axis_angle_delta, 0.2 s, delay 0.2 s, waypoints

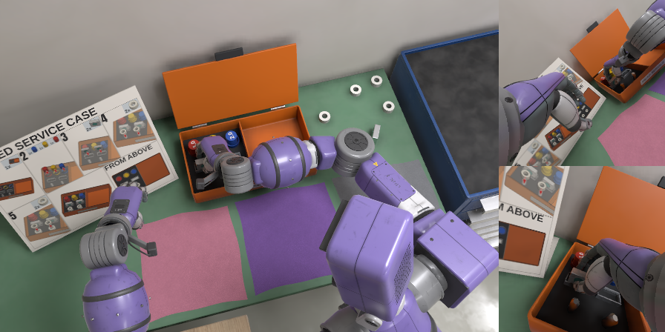R 659 44 52, 25 18 -95, 89 -43 15, 22, tips 15 28 124, 24 65 125, 7 65 125, -10 41 64. L 590 258 203, 13 -11 -98, -75 64 -17, 37, tips 15 -20 124, 21 -73 126, 4 -73 125, -12 -73 121. Base. Camera 114 297 1300, 33 -25 -91, -64 -77 -3

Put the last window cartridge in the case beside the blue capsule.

right position: 0.0 0.0 1.0; gripper: 2.2; thumb: 0.0 0.0 0.0; index: 0.0 -0.1 0.0; middle: 0.0 0.0 0.0; ring: 0.0 0.0 0.1
left position: 0.0 0.0 0.0; gripper: 3.8; thumb: 0.0 0.0 0.0
base: 0.0 0.0 0.0
